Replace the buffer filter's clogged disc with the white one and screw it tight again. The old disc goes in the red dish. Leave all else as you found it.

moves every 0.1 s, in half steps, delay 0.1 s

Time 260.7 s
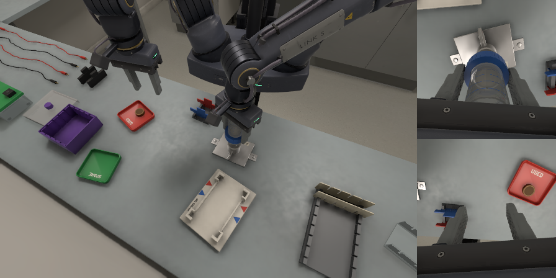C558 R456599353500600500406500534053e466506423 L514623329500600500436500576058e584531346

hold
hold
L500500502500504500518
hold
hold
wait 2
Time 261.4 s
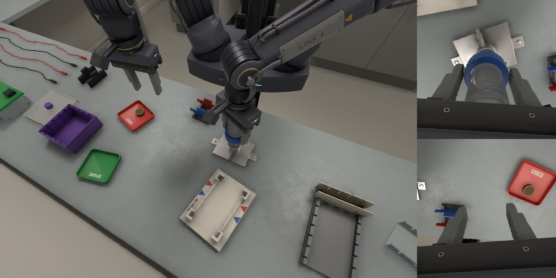C558 R456599353500600500406500534053e466506423 L514623329500600500440500580070e584531346

L502498502
L502488502
L502468502
L500440502
L500410502
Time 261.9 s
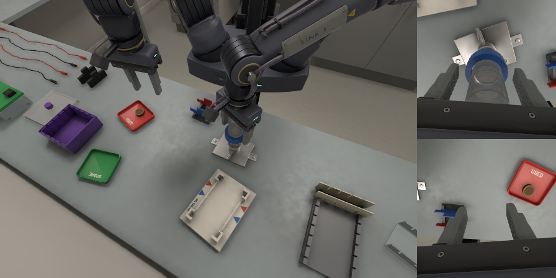C558 R456599353500600500406500534053e466506423 L514620329500600500441500581075e584530346

L502390498500500500503
L507386493
L518398478500500500511
L531416459
L536442454500500498504
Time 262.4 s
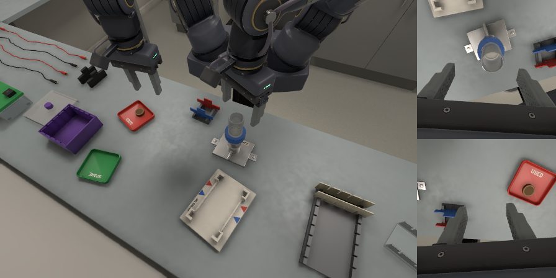C558 R456599353500600500406500534053e466506423 L517593326499600500441500581086e589523354

L529462462
L518480478
L509492492500500500500
hold
hold
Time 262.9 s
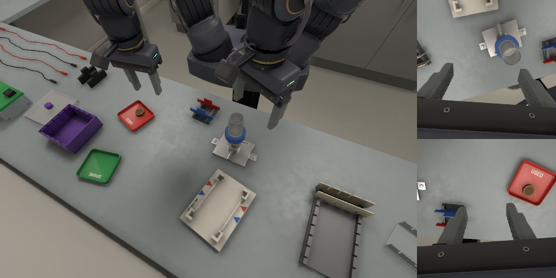C558 R456599353500600500406500534053e466506423 L522587319500600500441500581090e592522355

L500498502
hold
hold
hold
hold
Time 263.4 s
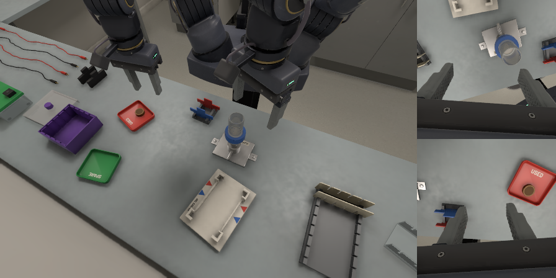C558 R456599353500600500406500534053e466506423 L522587319500600500441500581090e591522355

hold
hold
hold
hold
hold
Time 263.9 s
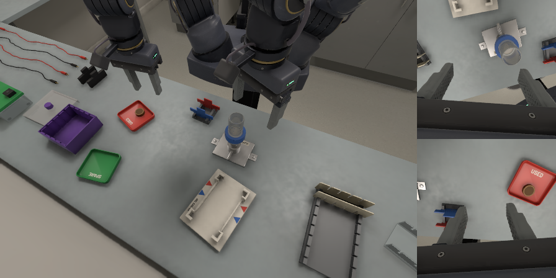C558 R456599353500600500406500534053e466506423 L522587319500600500441500581090e591522355

done
